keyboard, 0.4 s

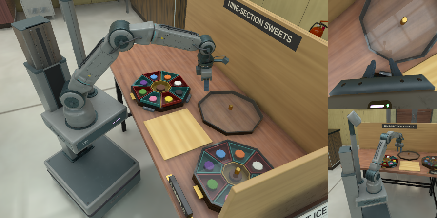R 228 698 905, 17 99 1, -9 2 -100, 39. Base. Camera 790, 2 69 72, 100 -3 0

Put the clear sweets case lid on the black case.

> d67 f1 s54 k1 q6 l3
